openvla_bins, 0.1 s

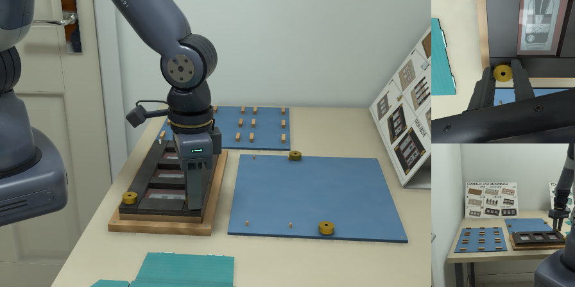R -37 85 888, 1 92 40, -19 -39 90, 24. Base. Camera 480, -2 -92 -40

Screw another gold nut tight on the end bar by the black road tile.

128 128 128 128 138 133 51 128 128 128
